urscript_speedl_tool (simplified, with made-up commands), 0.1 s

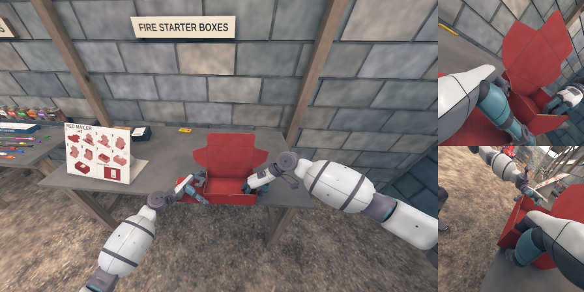R 176 651 422, 0 100 -1, -100 0 4, 12, tips 22 46 150, 30 75 153, 6 81 153. L -56 642 465, 95 30 -3, -8 15 -99, 113, tips 37 27 146, 30 -52 80, 8 -160 148. Base. Camera 1456, 0 62 78, 100 0 0

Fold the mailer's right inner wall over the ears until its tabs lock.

right: speedl(in_tool([0.000, 0.000, 0.000, 0.00, 0.00, 0.00]), a=5)
right: rq_move(255)
right: set_thumb([0.000, 0.030, 0.000])
right: set_index([0.000, -0.017, 0.000])
right: set_middle([0.000, -0.011, 0.000])
left: speedl(in_tool([0.000, 0.000, 0.000, 0.00, 0.00, 0.00]), a=5)
left: rq_move(46)
left: set_thumb([0.000, 0.000, 0.000])
left: set_index([0.000, 0.000, 0.000])
left: set_middle([0.000, 0.000, 0.000])
set_base([0.000, 0.000, 0.00])
